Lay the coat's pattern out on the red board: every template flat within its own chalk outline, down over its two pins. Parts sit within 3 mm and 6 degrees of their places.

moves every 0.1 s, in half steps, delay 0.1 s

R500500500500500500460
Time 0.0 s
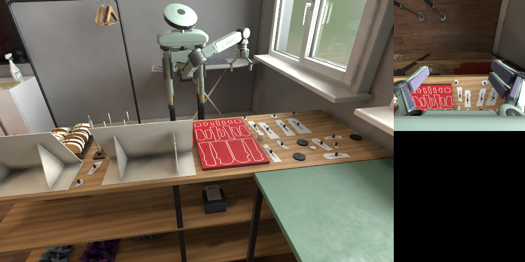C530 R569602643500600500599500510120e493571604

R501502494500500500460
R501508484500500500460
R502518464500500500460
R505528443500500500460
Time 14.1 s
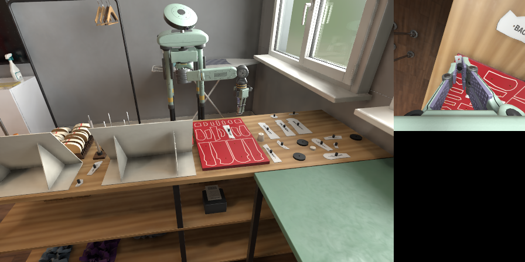C530 R559648575500600500544500410009e470595591

R479500483500590500500
R477500484500590500500
R478500486500590500500
R478500486500590500500e484492501
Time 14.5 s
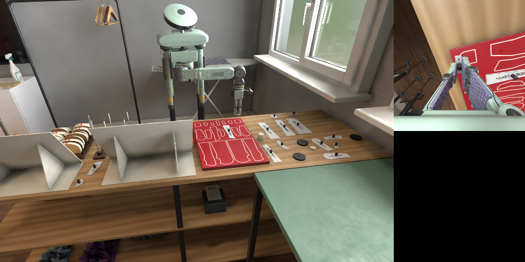C530 R554648571500600500481500402009e466592591

R477500484501592502500
R478500486500590500500
R477500484500590500500
R478500486500588500500
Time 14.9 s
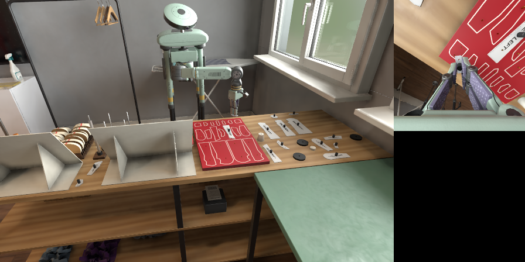C530 R550648568500600500426500433009e463590592

R479500483500578500500
R480504485500564500500
R481518486500546500500
R483532490500530500500
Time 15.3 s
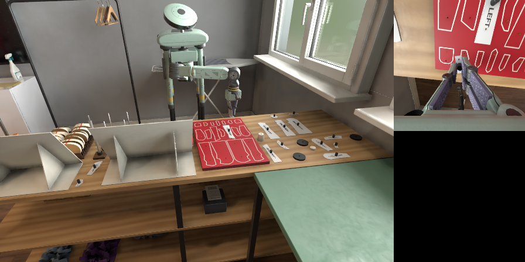C530 R546648565500600500403500475009e460587593

R490532492500516500500
R498522497
R500512500
hold
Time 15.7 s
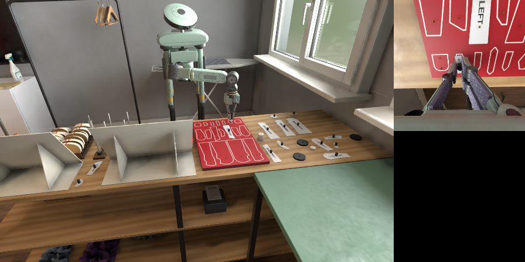C530 R544654564500600500401500490009e458589593

hold
hold
R500500500500506500500
R500502500500520500500
R500504500500522500500
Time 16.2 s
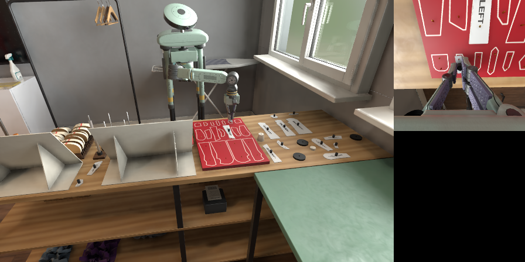C530 R544654564500600500400500491009e458589593

R501508502
R501510502
R500510500
R500508500
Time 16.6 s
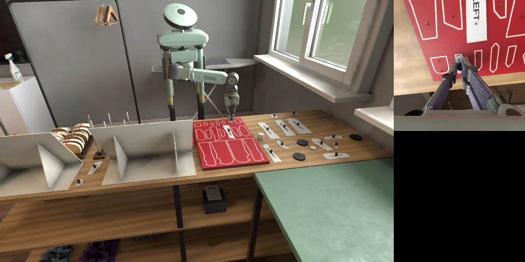C530 R544656564500600500400500501009e458589593

R500506500
R500504500
hold
hold
